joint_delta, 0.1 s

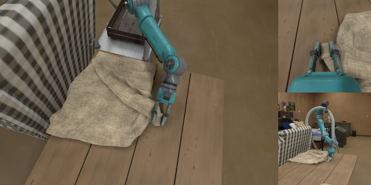R joints -39 49 43 -42 -53 -126, 1086 470 838, 82 -2 -57, -2 -100 0, 25. Camera 1294 415 1463, -44 -9 -89, -27 96 4

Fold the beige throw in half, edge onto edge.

R504491515510492493490
